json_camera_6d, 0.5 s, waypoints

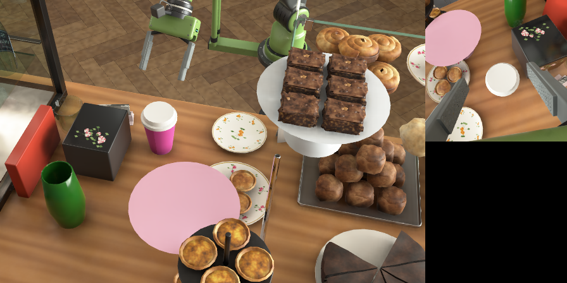R -120 -168 1279, -27 96 10, -93 -29 22, 89. Camera 1094, 3 -66 -75
{"arm": {"position": [-0.120, -0.168, 1.279], "rotation": [-0.240, 0.037, -0.970, -0.932, -0.289, 0.220], "gripper": 0.089}}

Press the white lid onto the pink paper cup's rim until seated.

{"done": true}
